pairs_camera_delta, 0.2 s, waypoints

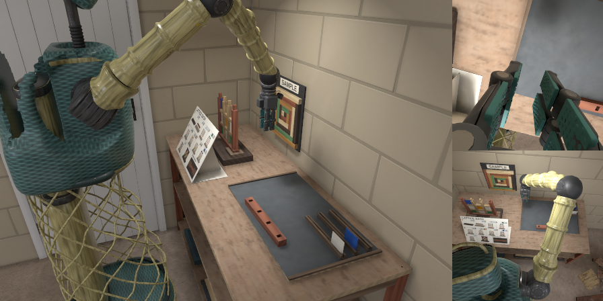R 187 -116 1460, 2 89 45, 33 42 -84, 26. Base. Camera 1670, -2 -90 -44

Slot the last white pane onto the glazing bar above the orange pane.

position x=+21 y=+36 z=-35 rotation rx=+0.0 ry=+8.1 rz=+3.8 | base forward=+0 left=+0 turn_left=+0.0
